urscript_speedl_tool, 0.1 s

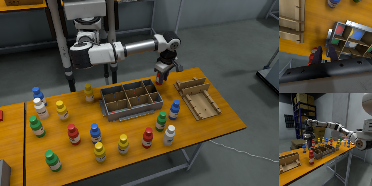R 160 698 739, 0 100 1, -69 0 -73, 23. Base. Camera 824, 5 73 68, 100 -6 0

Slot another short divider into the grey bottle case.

speedl(in_tool([0.064, -0.101, 0.003, -0.03, 0.02, -0.70]), a=5)
rq_move(201)
set_base([0.000, 0.000, 0.00])
